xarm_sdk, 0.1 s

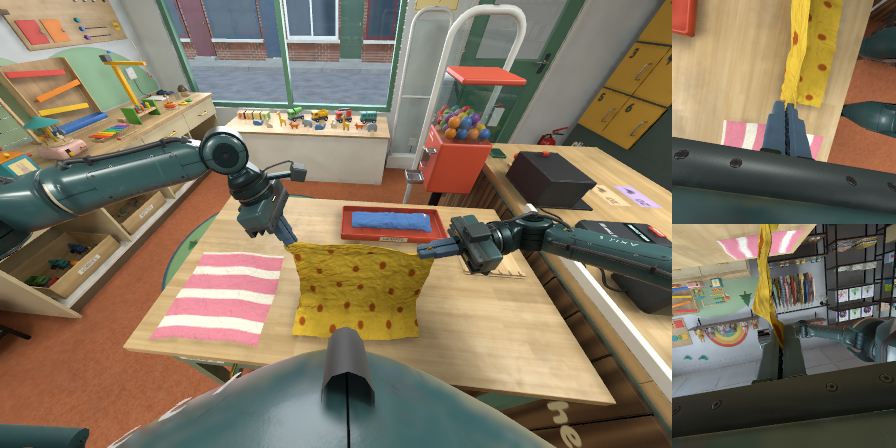R 409 -167 1007, -12 98 -19, -99 -13 -7, 2. L 422 110 1015, -3 -35 -94, -100 5 1, 2. Base. Head 2 44. Camera 111 3 1366, 72 3 -69, 4 -100 0
right.set_servo_cartesian([408.8, -167.0, 1006.6, -158.6, 78.3, -61.3])
right.set_gripper_position(14)
left.set_servo_cartesian([421.7, 110.1, 1015.1, 179.5, -20.3, -93.0])
left.set_gripper_position(14)
base.move(0.0, 0.0, 0.0)
head.move(2.1, 44.0)

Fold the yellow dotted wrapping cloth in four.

right.set_servo_cartesian([423.7, -170.4, 995.0, -156.7, 75.8, -60.0])
right.set_gripper_position(0)
left.set_servo_cartesian([436.6, 110.6, 1003.1, 179.6, -20.2, -93.0])
left.set_gripper_position(27)
base.move(-0.1, 0.2, 0.0)
head.move(2.0, 44.0)
